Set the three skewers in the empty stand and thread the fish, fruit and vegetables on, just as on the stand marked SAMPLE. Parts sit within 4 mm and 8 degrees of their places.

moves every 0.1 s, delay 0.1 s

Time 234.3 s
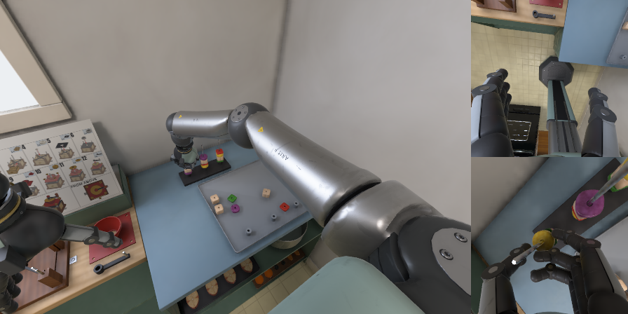C543 R442657408486593535598518492007t500460645i523513646m500485623r477480610e506562337 L424594279500600500585500553126t500576645i523426647m500426647r477426647e381503219 E468542

R505496494
R508493489
R514491486
R519492484500501500500
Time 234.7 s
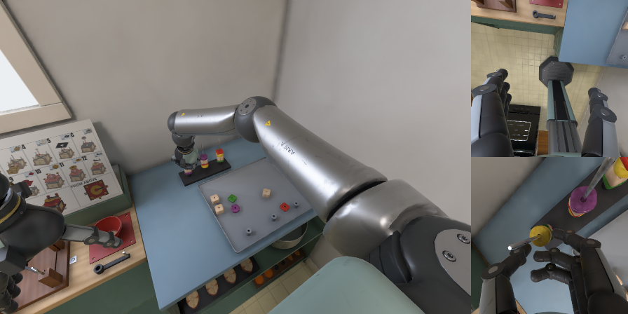C544 R444656405486593535598518492007t500460645i523513646m500485623r477480610e510560339 L424594279501600500585500553126t500576645i523426647m500426647r477426647e381503219 E468542

R529496483500503500500
R538499483500506500500
R545501483500508500500
R548502483500509500500
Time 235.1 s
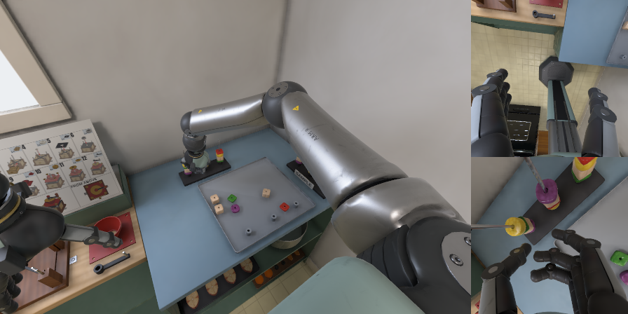C543 R461655397489592536597518484007t500460645i523513646m500485623r477480610e530553345 L424594279501600500585500553126t500576645i523426647m500426647r477426647e381503219 E468542

R548504483499511500500
R547504483499512499500e532498502
R547504483500512499500e529498501
R547504484500512499500e532499499
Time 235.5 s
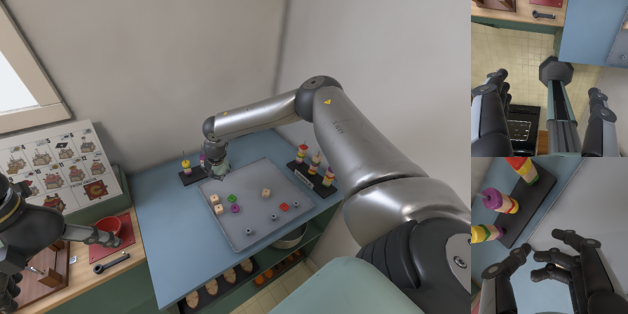C543 R479657391495593537594518470007t500460645i523513646m500485623r477480610e542552346 L423594279500600500585500553126t500576645i523426647m500426647r477426647e381503219 E468542

R547504484500513500500e532501498
R547505484500513500500e531503497
R548505484500512500500e535510496
R547504485500511499500e538513492
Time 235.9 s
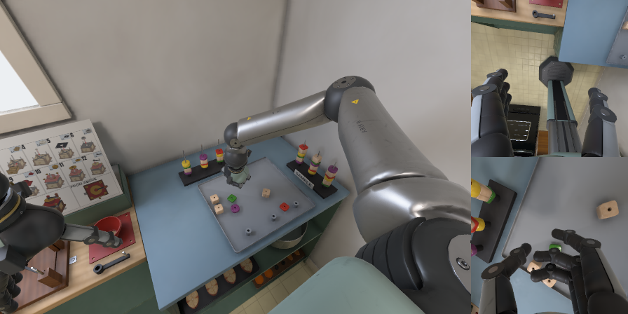C543 R500659384502593538586518452007t500460645i523513646m500485623r477480610e558551345 L423594279500600500585500553126t500576645i523426647m500426647r477426647e381503220 E468542

R547505485500510499500e534507491
R544506485500509500500
R536506488500507500500
R527506490499504499500
